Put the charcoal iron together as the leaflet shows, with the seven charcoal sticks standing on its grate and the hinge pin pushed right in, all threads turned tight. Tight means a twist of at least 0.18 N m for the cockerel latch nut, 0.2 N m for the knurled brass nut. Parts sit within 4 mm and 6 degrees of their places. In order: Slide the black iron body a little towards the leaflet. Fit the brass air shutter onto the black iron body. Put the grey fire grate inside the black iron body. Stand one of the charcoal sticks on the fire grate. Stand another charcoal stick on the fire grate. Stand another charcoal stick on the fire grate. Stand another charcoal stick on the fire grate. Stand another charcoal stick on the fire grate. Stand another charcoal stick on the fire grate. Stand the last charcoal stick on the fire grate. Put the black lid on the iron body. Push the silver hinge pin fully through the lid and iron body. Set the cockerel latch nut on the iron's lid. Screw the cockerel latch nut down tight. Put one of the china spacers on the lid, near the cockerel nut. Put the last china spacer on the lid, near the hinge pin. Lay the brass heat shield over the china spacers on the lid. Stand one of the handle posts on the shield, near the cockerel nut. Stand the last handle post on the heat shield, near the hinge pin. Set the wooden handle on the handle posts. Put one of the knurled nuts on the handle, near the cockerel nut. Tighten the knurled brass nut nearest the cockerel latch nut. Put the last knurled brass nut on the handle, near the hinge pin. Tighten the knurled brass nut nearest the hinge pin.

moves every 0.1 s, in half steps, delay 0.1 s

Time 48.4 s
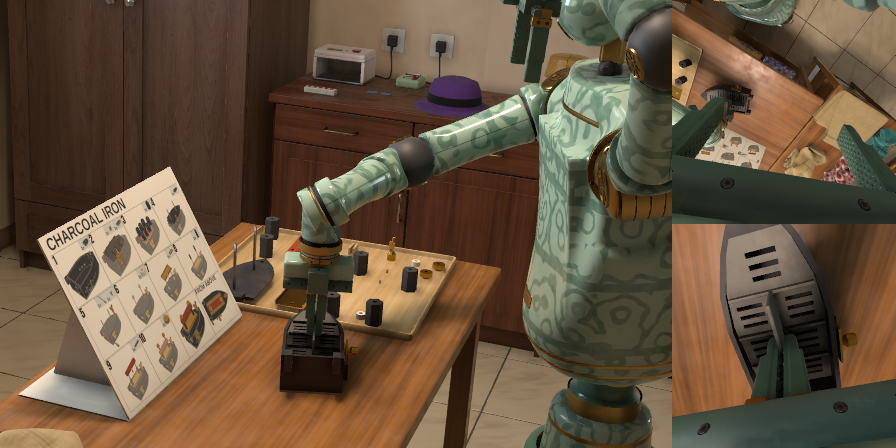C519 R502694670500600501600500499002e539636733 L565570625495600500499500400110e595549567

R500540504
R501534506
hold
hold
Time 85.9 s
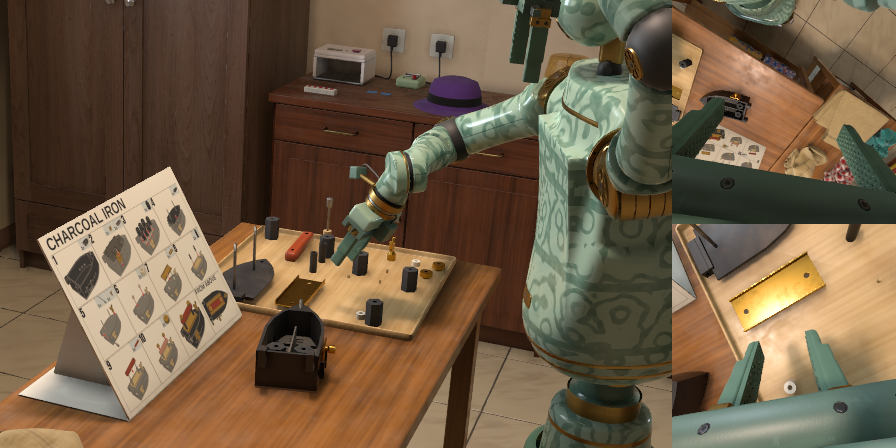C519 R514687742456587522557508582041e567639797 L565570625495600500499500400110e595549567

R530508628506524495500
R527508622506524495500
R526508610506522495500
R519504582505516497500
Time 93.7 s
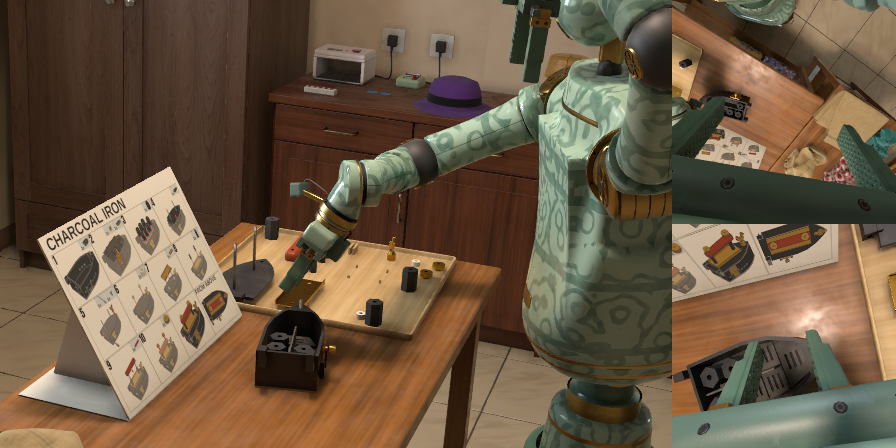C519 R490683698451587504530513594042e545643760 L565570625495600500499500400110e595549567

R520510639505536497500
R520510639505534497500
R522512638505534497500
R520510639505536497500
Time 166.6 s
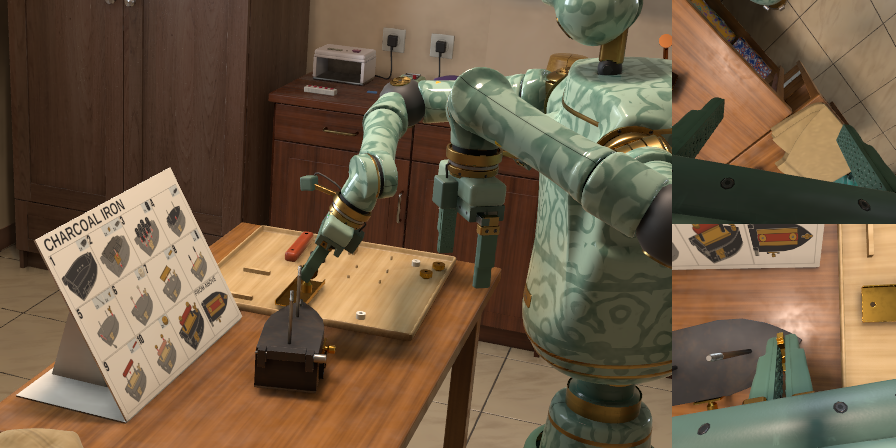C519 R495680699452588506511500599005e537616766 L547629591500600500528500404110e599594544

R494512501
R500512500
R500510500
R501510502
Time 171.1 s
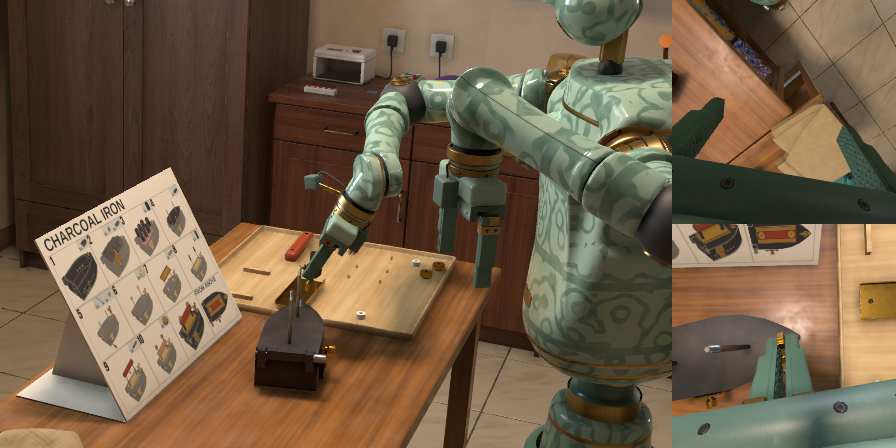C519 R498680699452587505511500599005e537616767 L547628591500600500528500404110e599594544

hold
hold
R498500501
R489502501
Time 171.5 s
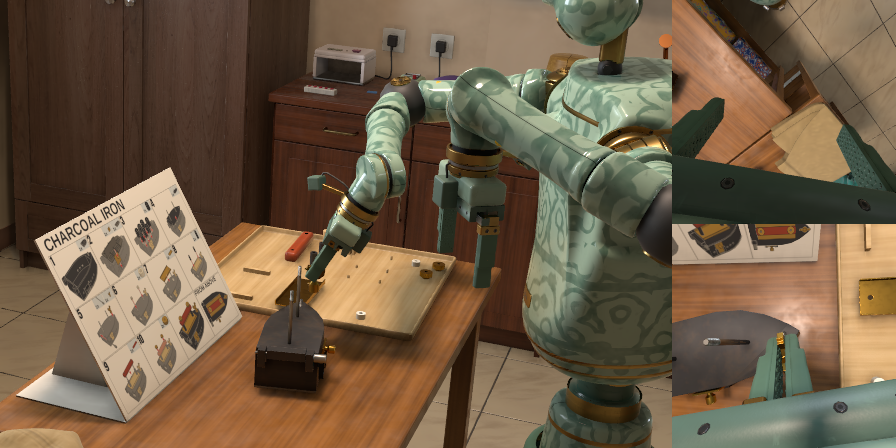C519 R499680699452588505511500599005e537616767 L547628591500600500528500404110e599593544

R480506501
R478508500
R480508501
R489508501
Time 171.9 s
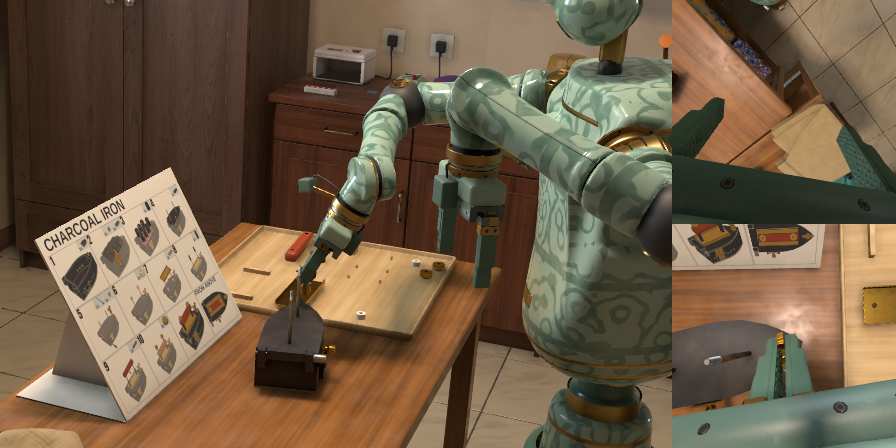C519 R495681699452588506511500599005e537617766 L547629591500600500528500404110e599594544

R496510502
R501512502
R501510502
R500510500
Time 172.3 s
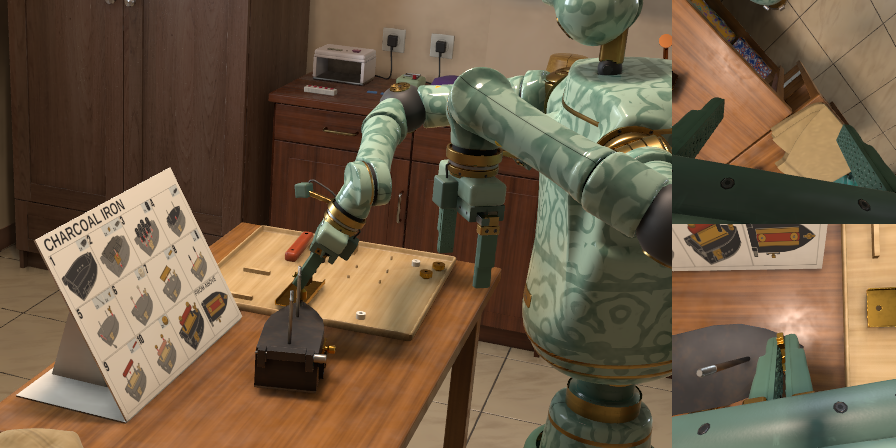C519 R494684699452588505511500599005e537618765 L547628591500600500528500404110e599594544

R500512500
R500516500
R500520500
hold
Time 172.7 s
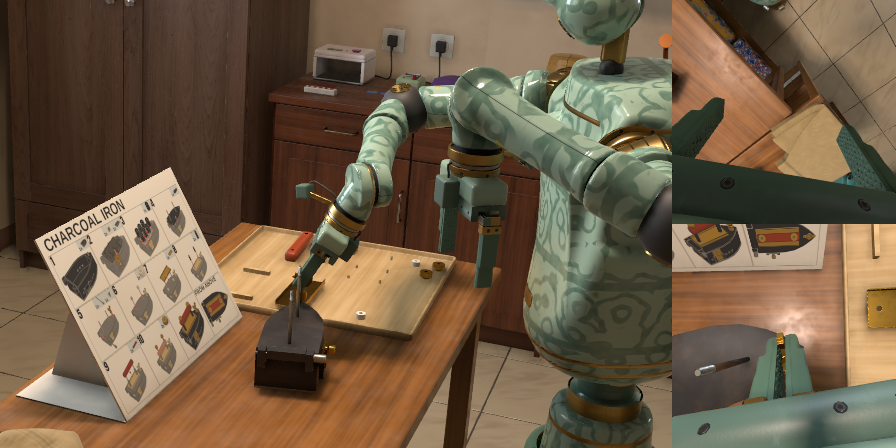C519 R494684699451587505511500599005e538619765 L547628591500600500528500404110e599593544

hold
R501506502
R504492503
R510480502
R518470500
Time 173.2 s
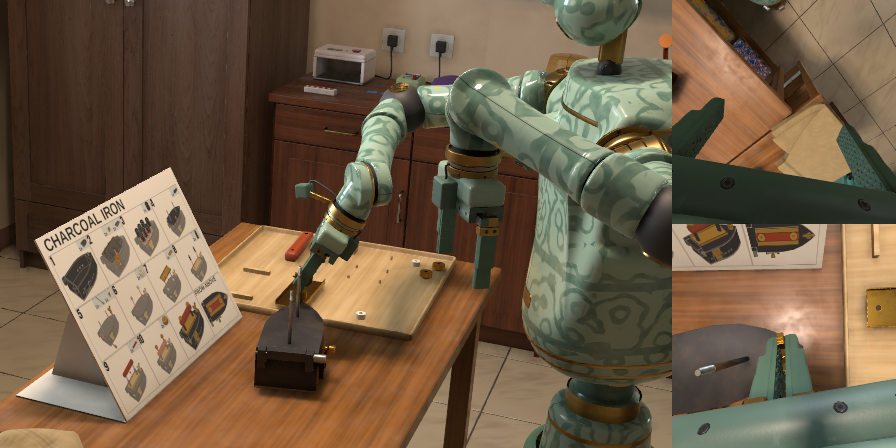C519 R494683699452588505511500599005e537618766 L546629591500600500528500404110e599594544

R523480498
R525494497
R517500499
hold
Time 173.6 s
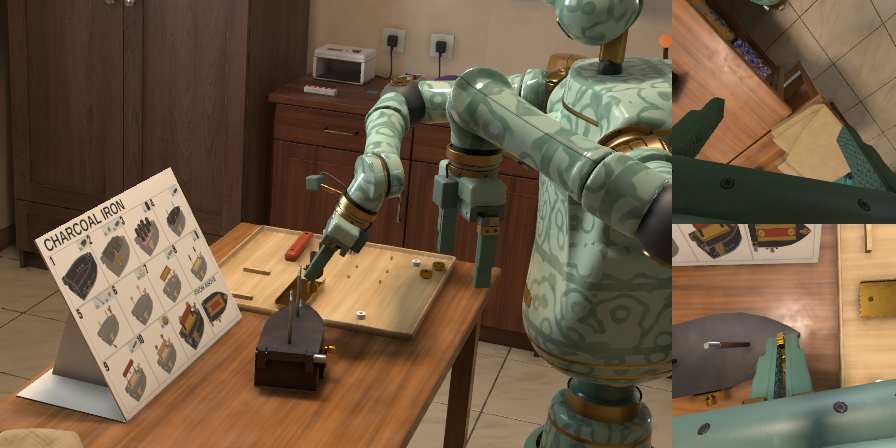C519 R499680699452587505511500599005e537616767 L547628591500600500528500404110e599594544

hold
hold
R499500498
R490502498
R479504499
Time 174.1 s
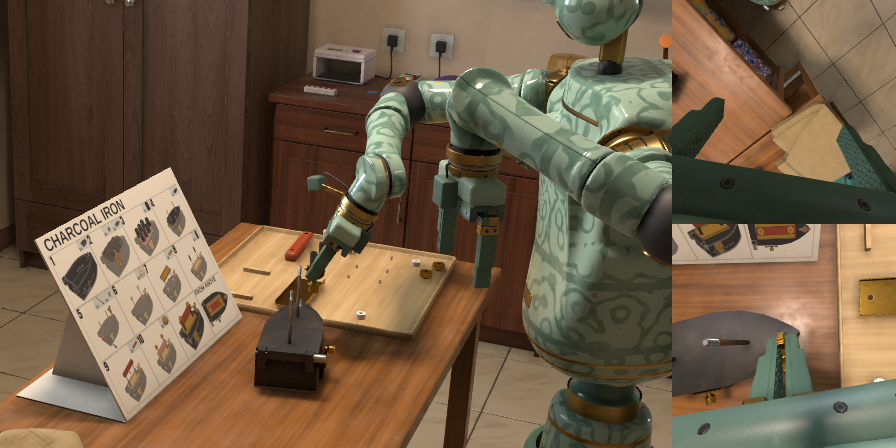C519 R499680699452588505511500599005e537616767 L547628591500600500528500404110e599593544

R475506499
R479508497
R488510499
R497510499
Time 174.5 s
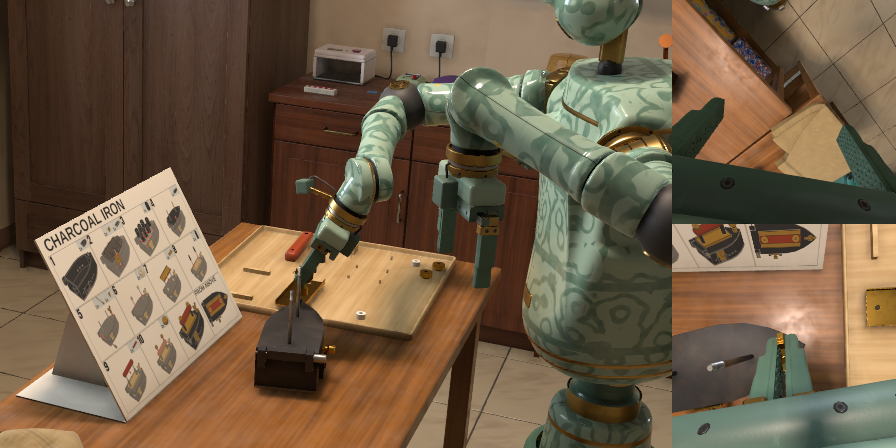C519 R494682698452588506511500599005e537617765 L547629591500600500528500404110e599594544

R500510500
R500510500
R500510500
R503510501
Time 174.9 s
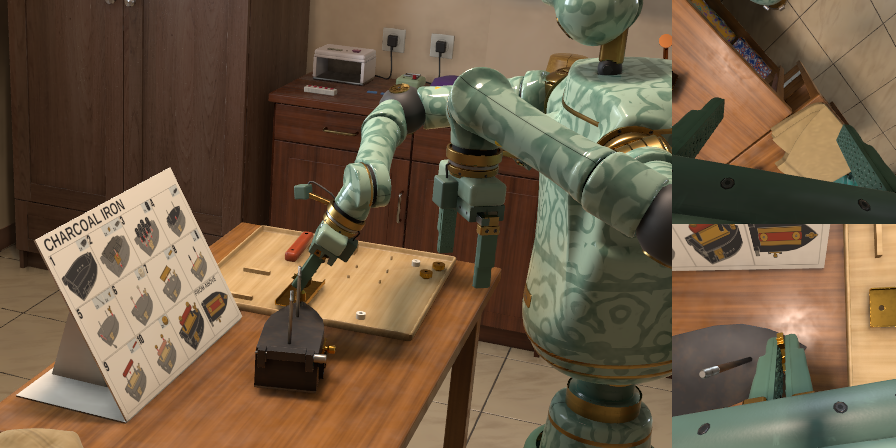C519 R494684698452588505511500599005e537619765 L547628591500600500528500404110e599594544

R500514500
R500510500
R500504500
hold
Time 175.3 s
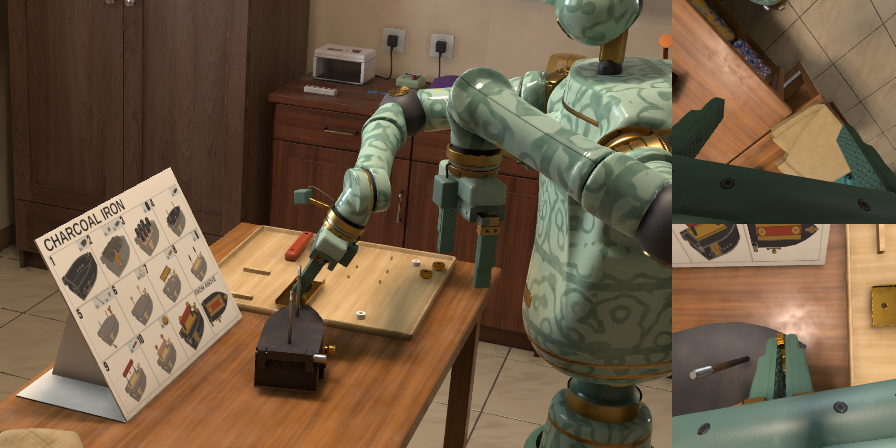C519 R494686698452588506511500599005e537620764 L547628591500600500528500404110e599594544

hold
R500500500500500500500
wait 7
R500498500500500500515
hold
hold
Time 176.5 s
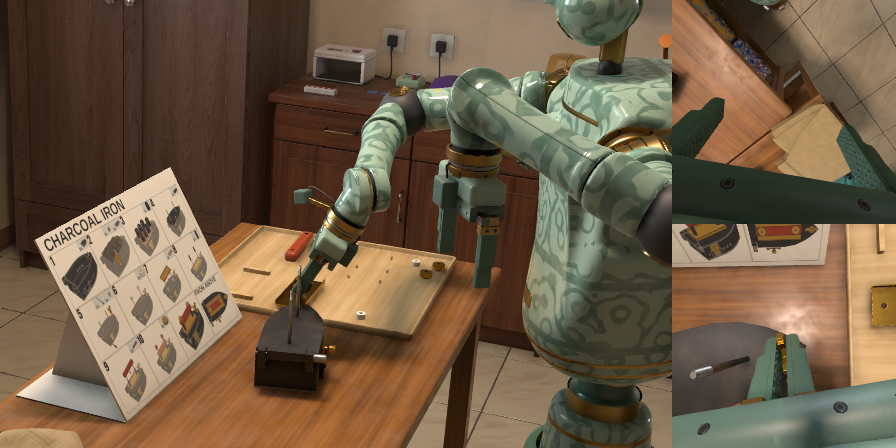C519 R494686698452588506511500599020e537620764 L547629591500600500528500404110e599594544

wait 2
R502502499498500496500
R503504501498500487500
R503506501497500475500
R503502501494500461500
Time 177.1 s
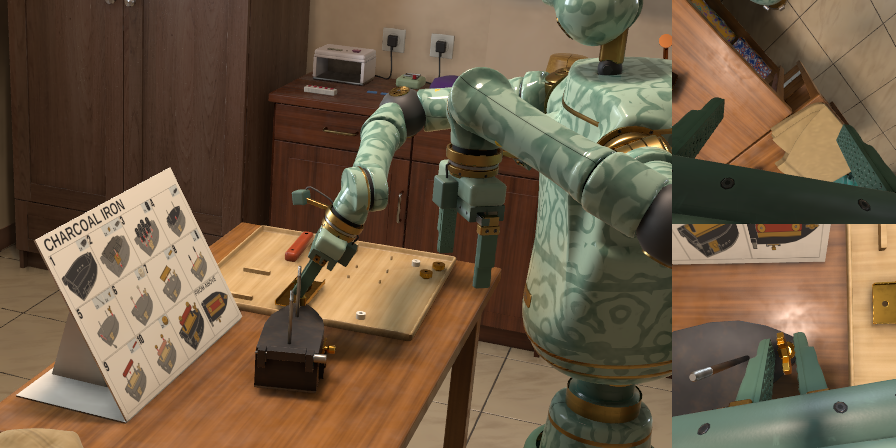C519 R494687698456590505511500599020e537620764 L547629591500600500528500404110e599594544

R504502500494500454500
R506500499494500454500
R506500499495500462500
R504498498496500473492
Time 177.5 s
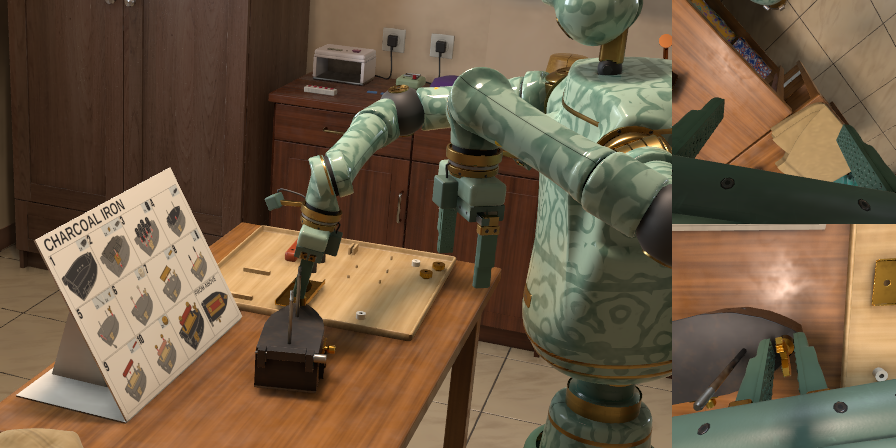C519 R495687698486599502511500599020e536619761 L547629591500600500528500404110e599594544

R504498500499500485500
R503498501499500494500
hold
hold
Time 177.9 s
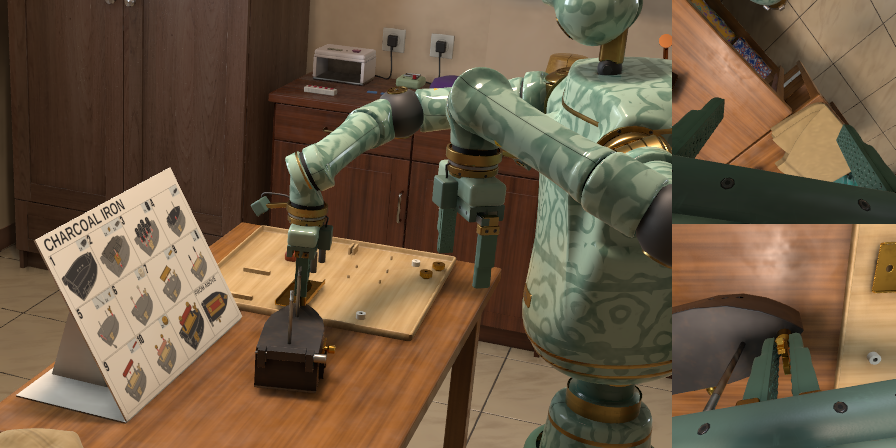C519 R496687698499600500511500599012e536619758 L547629591500600500528500404110e599593544

R500500500500506500500
R500500500500532500500
R500498500500562500500
R502498499500588500500
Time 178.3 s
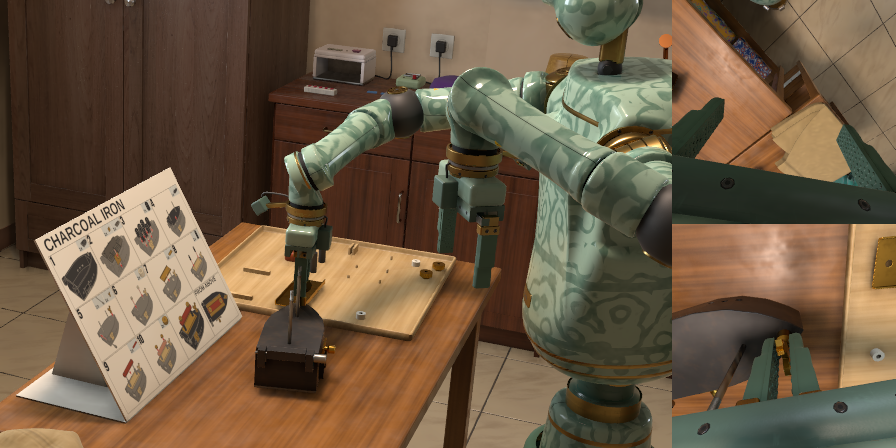C519 R495687698500600500521500598012e536618758 L547629591500600500528500404110e599594544

R502498499499604498500
R502500499499608498500
R502500499499610498500e496476495
R502498499499610498500
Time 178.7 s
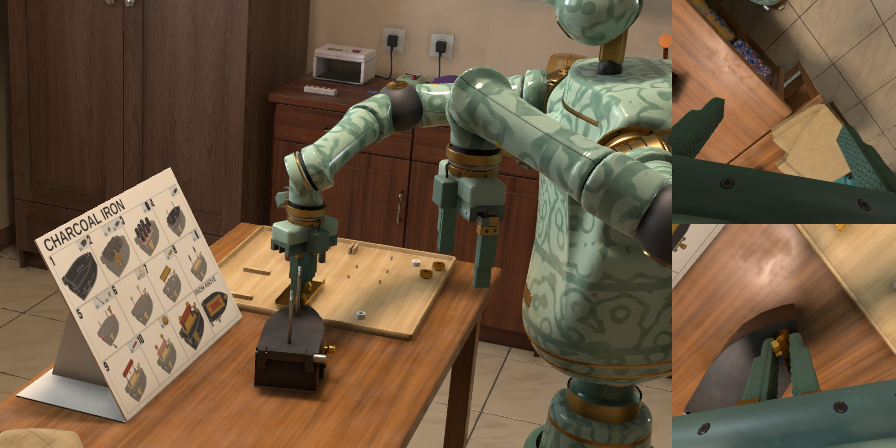C519 R495687698500600501580500560012e535615757 L547628591500600500528500404110e599593544

R500498500499610498500
R500498500500610500500
R500498500500610500500
R500498500497610499500
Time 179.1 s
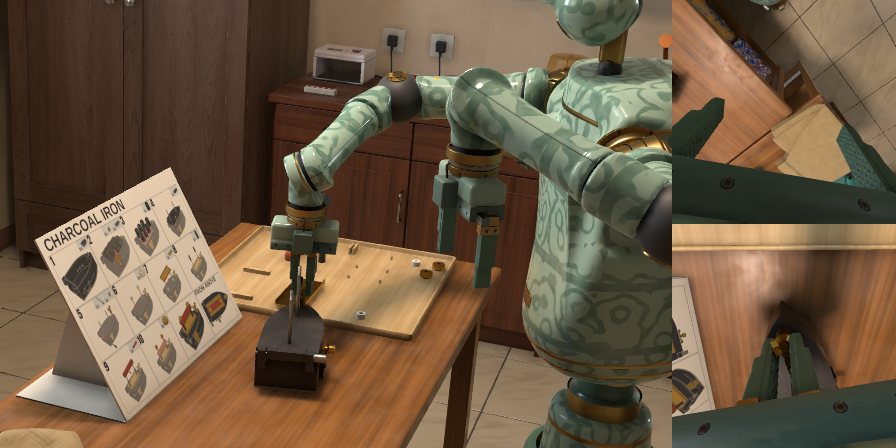C519 R496687698500600501598500483012e534611756 L547628591500600500528500404110e599594544

R500500500497610499500e497476493
R500500500499610498500
R500498500499610498500
R500498500499610498500
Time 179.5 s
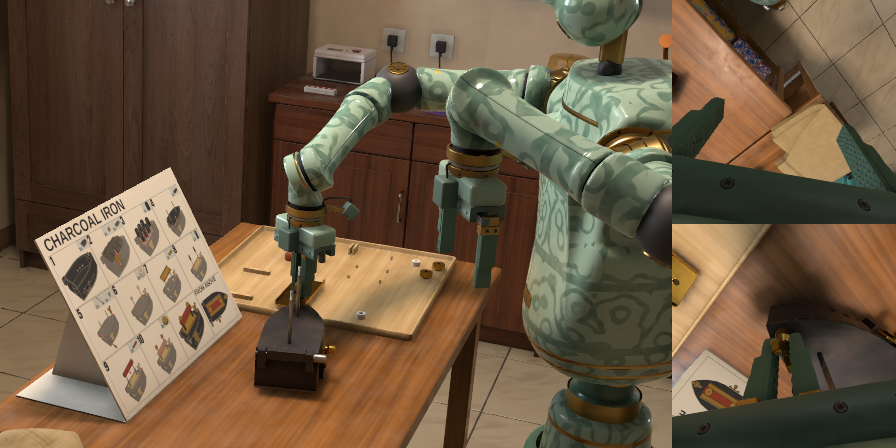C519 R496687698501600500554500416012e533606755 L547629591500600500528500404110e599594544

R500498500499608498500
R500498500500596500500e498476487
R500498500500580500500
R502498499500548500500
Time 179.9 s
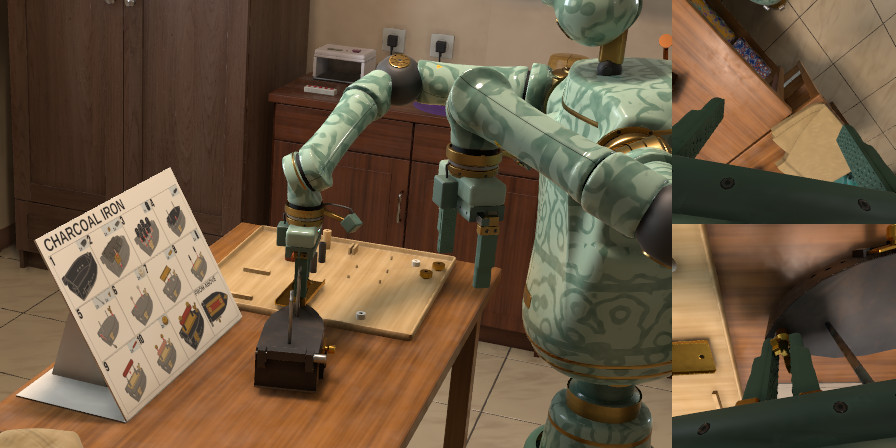C519 R495687698501600500480500402012e533602753 L547628591500600500528500404110e599594544

R502498499498516501534
R502498499498498501500
R500498500500490500500
R501500502502468499500
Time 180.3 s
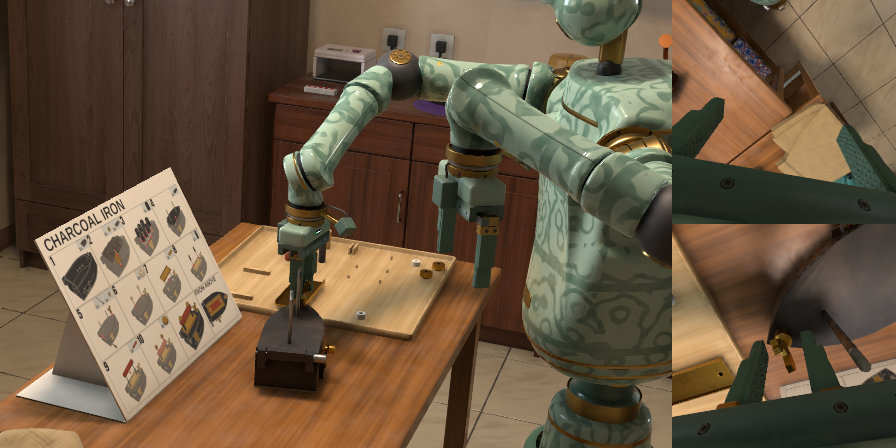C519 R496687698500600500460500408047e533600752 L547629591500600500528500404110e599594544

R501500502500442500500
R500500500500420500500
R502500499501406502500e501516506
R502500499501400502500
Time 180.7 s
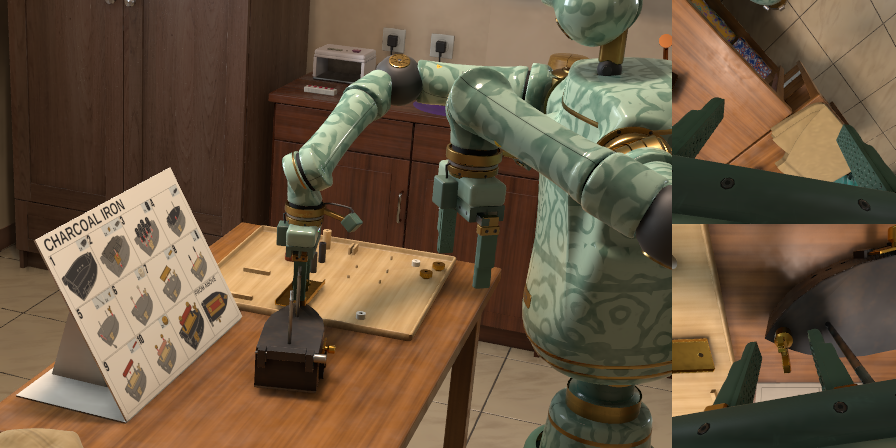C519 R495687698501600500498500400046e533603754 L547629591500600500528500404110e599594544

R500498500501400502500
R499500503501402502500
R501500502501400502500
R503500501501400502500
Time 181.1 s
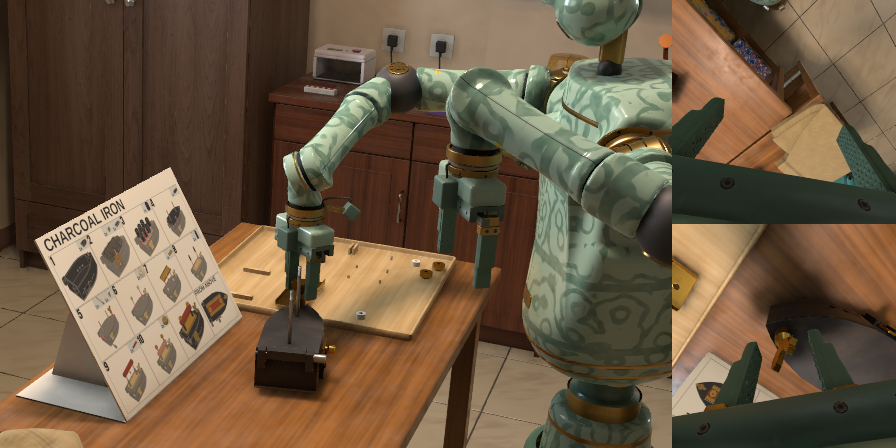C519 R495687698500600500566500425046e534607755 L547629591500600500528500404110e599594544

R502498499501400502500
R500498500501400502500e501512502
R500500500501402502500
R500500500501402502500
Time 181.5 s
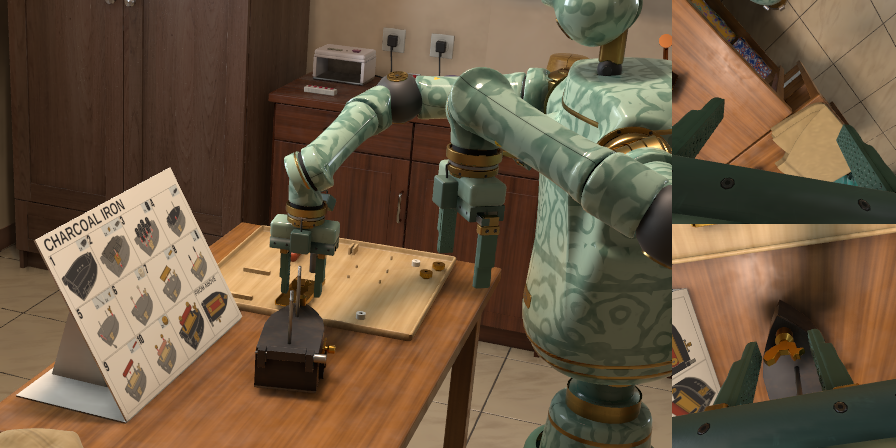C519 R496687698500600500600500490046e534611757 L547628591500600500528500404110e599594544

R500500500501400502500
R500500500501400502500
R500498500501402502466
R503500501501412502500
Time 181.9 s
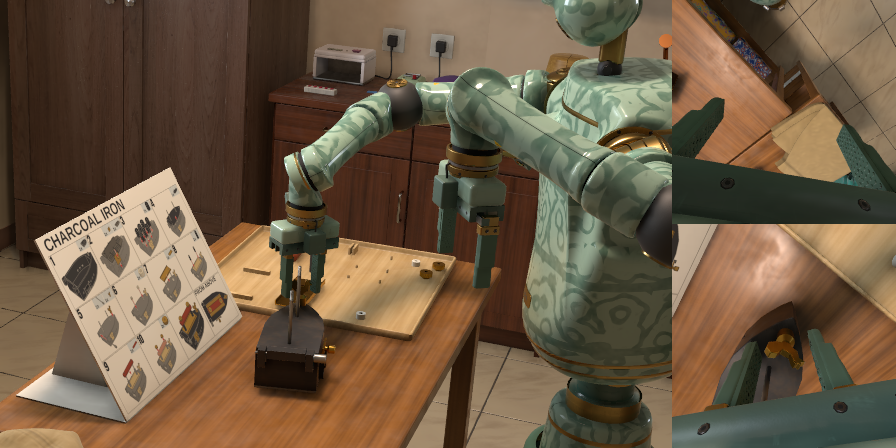C519 R495687698500600500580500559046e535615758 L547629591500600500528500404110e599594544

R501500502501428502500
R500500500501458502500
hold
hold
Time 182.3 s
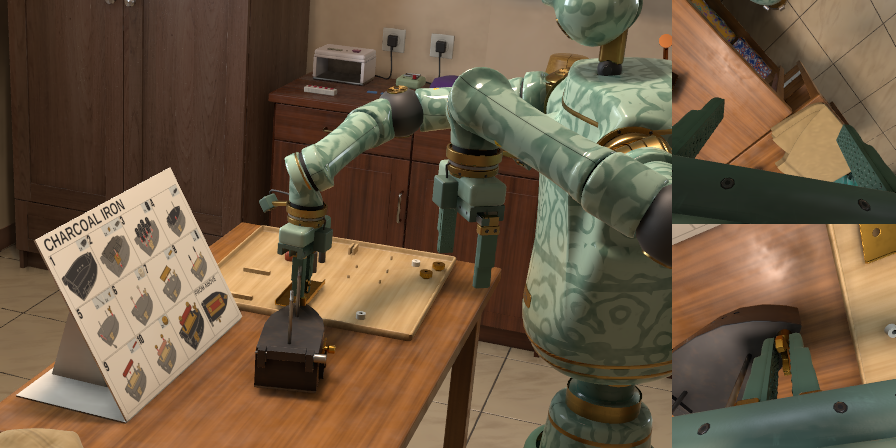C519 R495687698499600500540500591012e535618758 L547629591500600500528500404110e599594544

hold
R501498502500530500500
R500498500499560498500e496482497
R502498499499582498500
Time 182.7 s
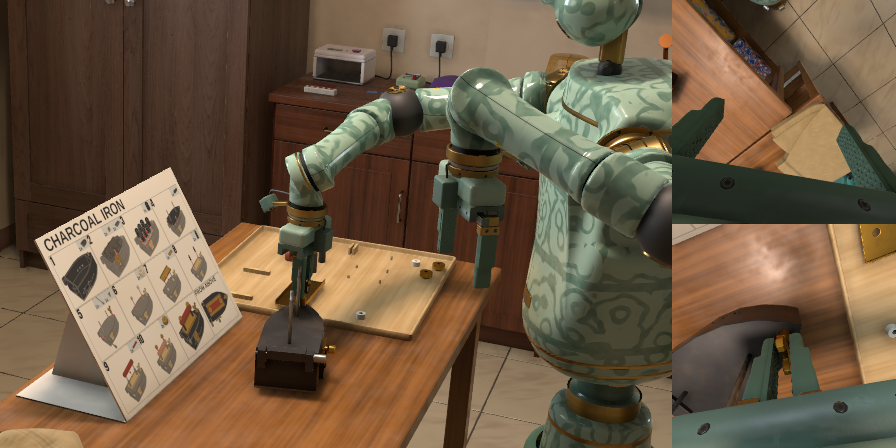C519 R495687698499600500547500588012e535618758 L547629591500600500528500404110e599594544

R502500499499594498500
R502500499499600498500
R502500499499600498500
R502498499500600500500
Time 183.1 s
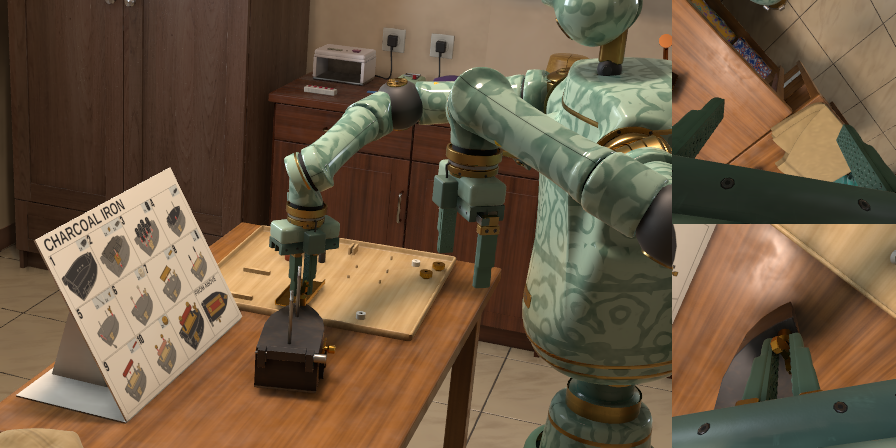C519 R496687698500600501592500540013e535614757 L547628591500600500528500404110e599594544

R500498500500600500500
R499498498497600499500e497476493
R499498498497602499500
R500498500499602498500
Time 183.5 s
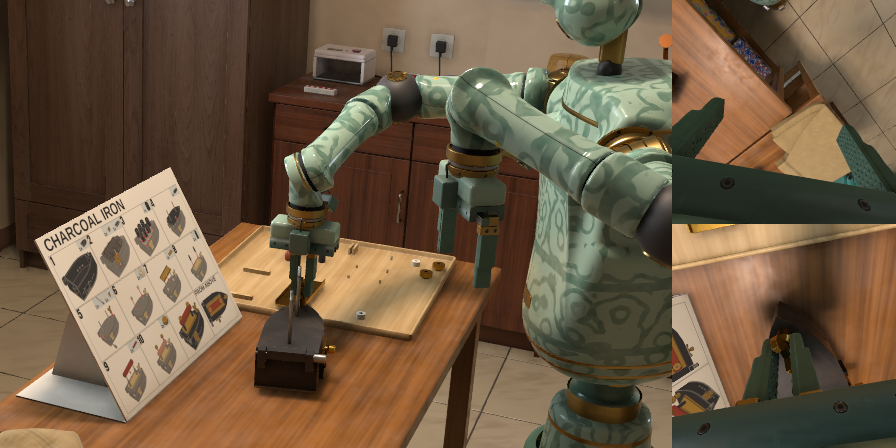C519 R496687698500600501595500468013e534610756 L547628591500600500528500404110e599594544

R500500500499600498500
R500500500499600498500
R501500502500600500500
R501500502500600500500e497476490
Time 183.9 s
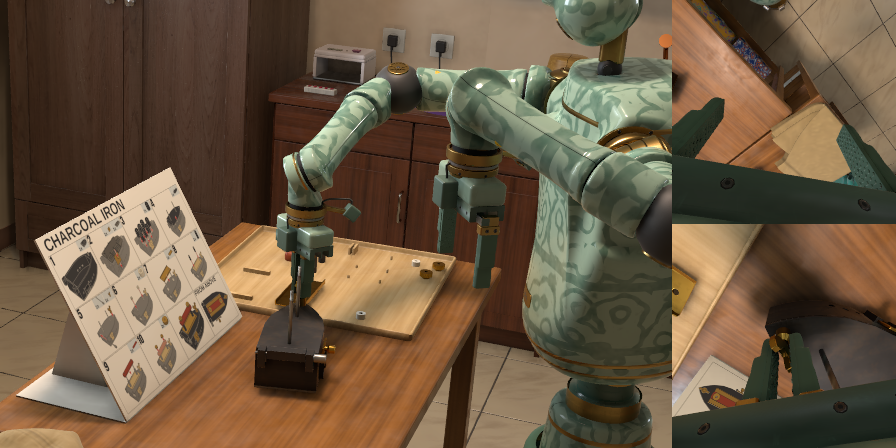C519 R496687698501600500547500412013e533606755 L547629591500600500528500404110e599594544

R500498500499598498500
R502498499497588499500
R502498499497572499500
R502498499500542500500
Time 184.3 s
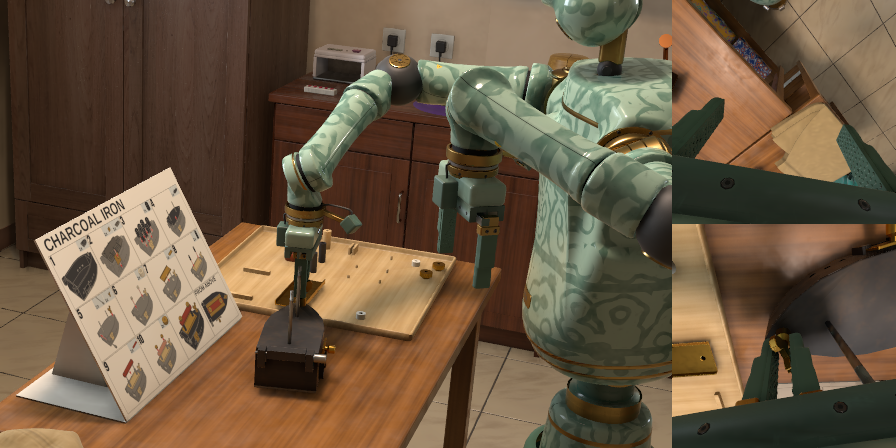C519 R495688698501600500478500402013e533602753 L547629591500600500528500404110e599594544

R502498499500516500533
R502498499500500500500
R500498500500490500500
R500500500500466500500
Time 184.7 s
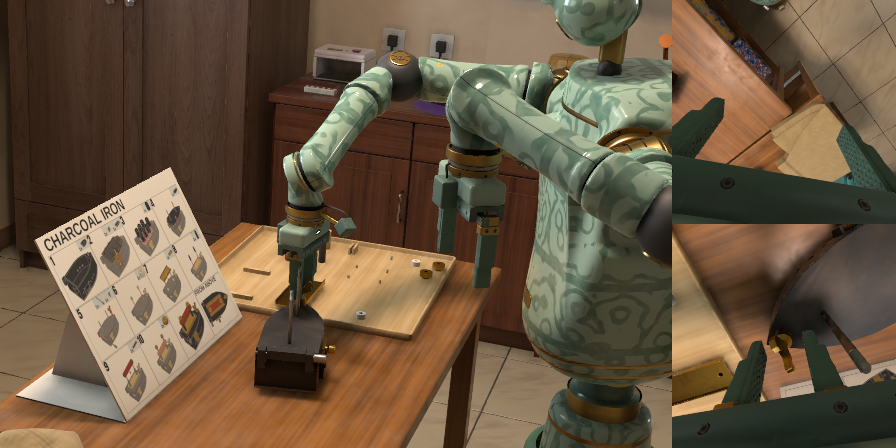C519 R496687698501600500460500408046e533601752 L547629591500600500528500404110e599594544

R501500502500442500500
R501500502501420502500e501512506
R500500500501406502500
R500500500501402502500
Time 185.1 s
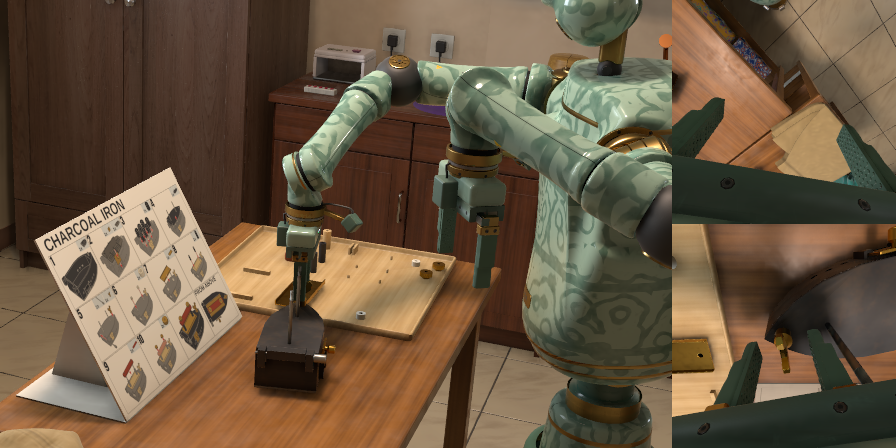C519 R496687698501600500499500400046e533603753 L547628591500600500528500404110e599594544

R501498502501402502500
R501498502501400502500
R501500502501400502500
R500500500503400501500
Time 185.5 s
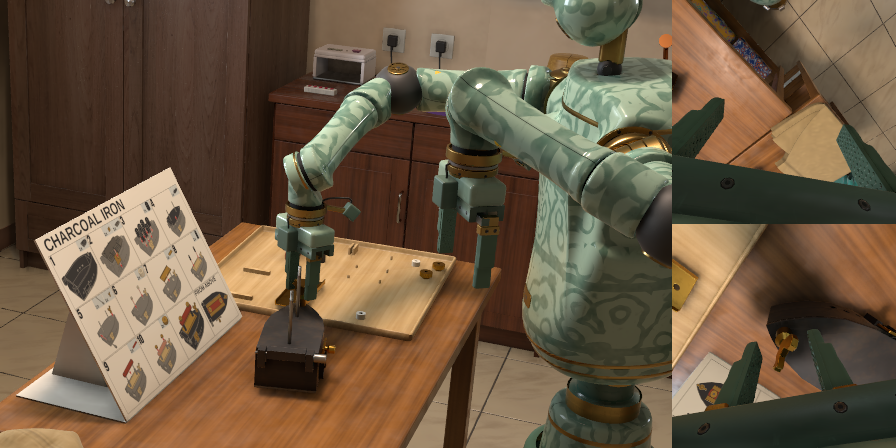C519 R495687698500600500566500425046e534608756 L547629591500600500528500404110e599594544

R500500500503400501500e503514501
R500500500501400502500
R503500501501400502500
R501500502501400502500
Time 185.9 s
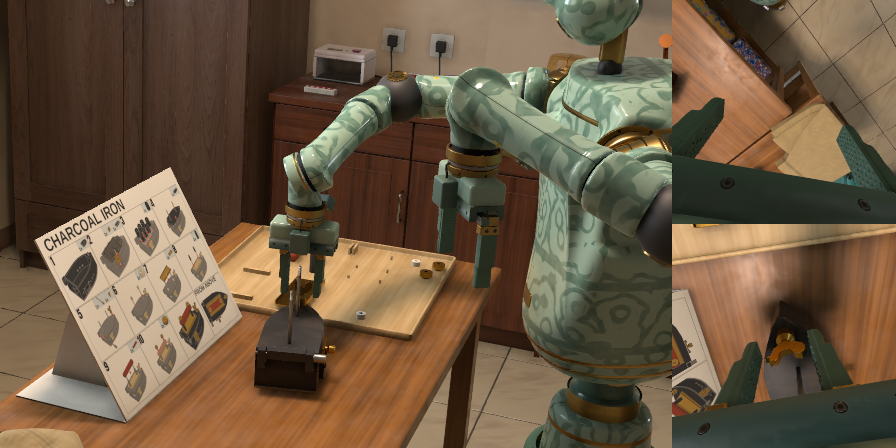C519 R495687698500600501599500490046e534612756 L547628591500600500528500404110e599593544

R500498500501400502500
R500498500501400502500
R502500499501404502467
R500500500501414502500
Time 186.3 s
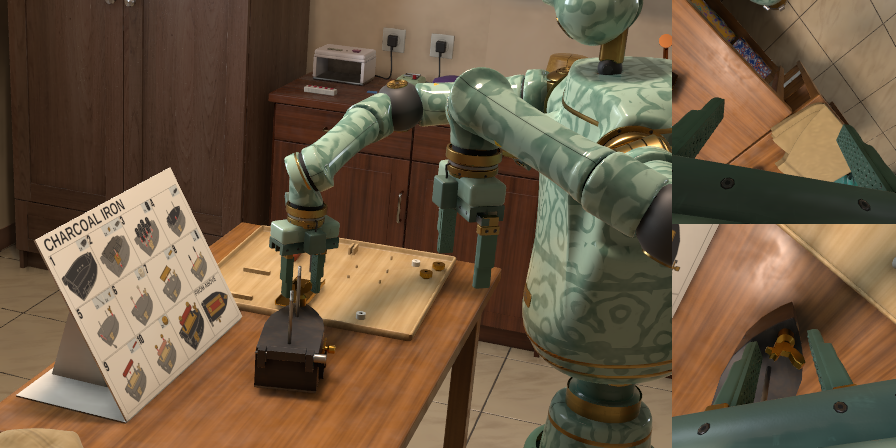C519 R495687698499600500580500560046e535616758 L547629591500600500528500404110e599593544

R500500500501428502500e500506500
R502498499500458500500
hold
R501498502500498500500
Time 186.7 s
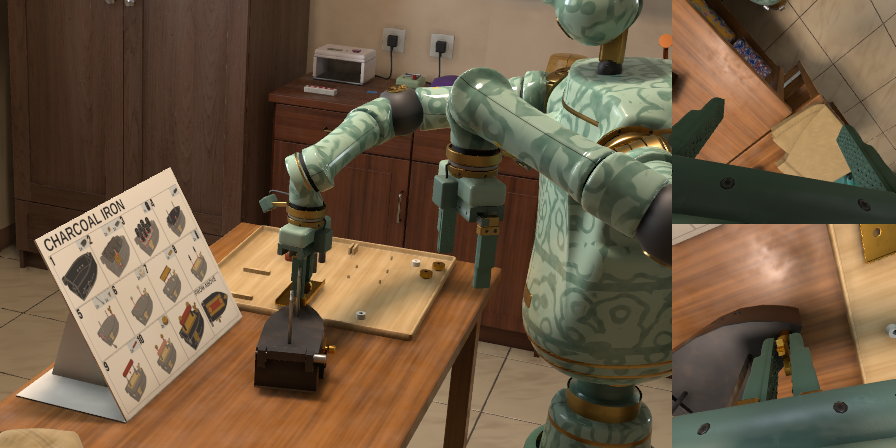C519 R495688698499600500541500591013e535618758 L547629591500600500528500404110e599594544

hold
R500500500
R500500500500506500500
R502500499500530500500
